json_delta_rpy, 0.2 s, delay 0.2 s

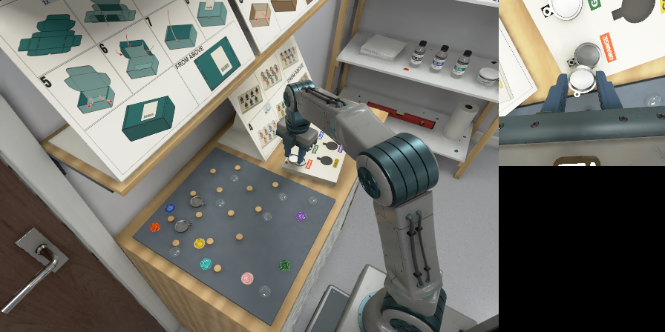R 483 -227 57, 0 0 -100, -99 13 0, 36. Base. Camera 219 368 763, 38 -53 -76, -83 -56 -4

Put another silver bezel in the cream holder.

{"arm": {"position": {"x": -12.9, "y": -10.2, "z": 0.0}, "rotation": {"roll": 0.0, "pitch": -0.1, "yaw": -8.3}, "grip": 0.24}}
